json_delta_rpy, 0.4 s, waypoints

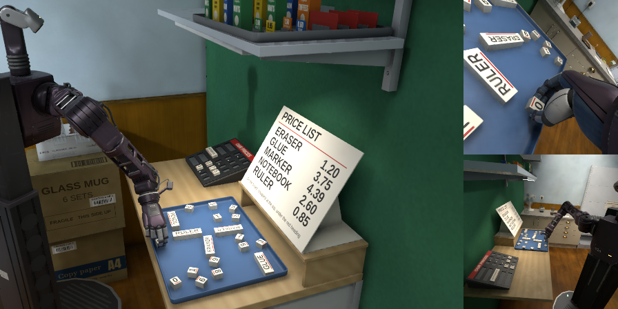R 14 -573 23, 0 0 -100, -59 -81 0, 17, tips 12 24 104, 21 54 105, 5 55 105, -9 33 53, -17 33 48. Base. Camera -780 -1254 758, 80 44 -40, 49 -87 1

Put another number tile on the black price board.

{"arm": {"position": {"x": 22.6, "y": 3.5, "z": 35.0}, "rotation": {"roll": 0.4, "pitch": 0.9, "yaw": 6.4}, "grip": 0.03, "thumb": {"thumb_x": 1.1, "thumb_y": 14.4, "thumb_z": -4.8}, "index": {"index_x": -1.3, "index_y": -7.7, "index_z": -2.4}, "middle": {"middle_x": -0.3, "middle_y": -5.7, "middle_z": -2.3}, "ring": {"ring_x": 0.1, "ring_y": -0.1, "ring_z": -3.1}, "little": {"little_x": -0.1, "little_y": 0.0, "little_z": -3.0}}, "base": {"forward": -0.1, "left": 0.1, "turn_left": 0.0}}
